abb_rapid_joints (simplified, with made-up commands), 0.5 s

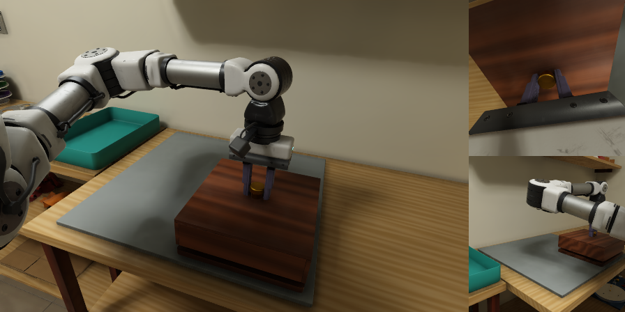R joints -19 101 79 117 75 94 80, 559 -276 975, 0 0 -100, -1 100 0, 31. Torso joints 608. Base. Camera 104 -367 1302, 84 26 -48, 32 -94 5
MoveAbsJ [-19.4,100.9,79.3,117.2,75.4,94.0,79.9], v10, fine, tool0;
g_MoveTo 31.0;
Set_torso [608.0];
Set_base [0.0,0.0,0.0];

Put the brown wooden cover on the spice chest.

MoveAbsJ [-19.4,100.2,80.6,118.0,76.7,93.2,79.6], v30, fine, tool0;
g_MoveTo 13.9;
Set_base [-0.1,-0.2,0.0];
